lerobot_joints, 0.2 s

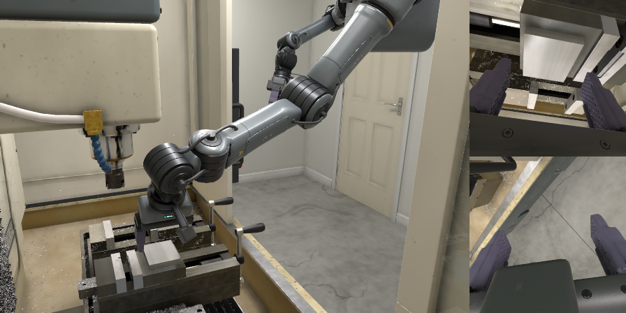R joints 94 97 -124 135 -45 -11 129, 301 -321 1231, 24 34 -91, -13 -92 -37, 94. L joints 35 6 57 55 -7 -91 -105, 543 467 1084, 22 -41 -88, 88 47 0, 80. Torso joints 772. Base. Camera 338 1148 1465, 7 -96 -28, -100 -8 0
{"right_j1.pos": 94.5, "right_j2.pos": 96.6, "right_j3.pos": -123.9, "right_j4.pos": 135.1, "right_j5.pos": -45.3, "right_j6.pos": -11.0, "right_j7.pos": 128.6, "right_grip.pos": 100, "left_j1.pos": 35.0, "left_j2.pos": 5.7, "left_j3.pos": 56.6, "left_j4.pos": 54.5, "left_j5.pos": -7.1, "left_j6.pos": -91.0, "left_j7.pos": -104.9, "left_grip.pos": 85, "t1.pos": 771.5, "forward.pos": 0.0, "left.pos": 0.0, "turn_left.pos": 0.0}

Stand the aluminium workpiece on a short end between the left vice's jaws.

{"right_j1.pos": 94.5, "right_j2.pos": 96.6, "right_j3.pos": -123.9, "right_j4.pos": 135.1, "right_j5.pos": -45.3, "right_j6.pos": -11.0, "right_j7.pos": 128.6, "right_grip.pos": 100, "left_j1.pos": 36.4, "left_j2.pos": 6.7, "left_j3.pos": 60.7, "left_j4.pos": 50.3, "left_j5.pos": -8.2, "left_j6.pos": -89.7, "left_j7.pos": -106.8, "left_grip.pos": 79, "t1.pos": 771.5, "forward.pos": -0.1, "left.pos": 0.2, "turn_left.pos": 0.0}
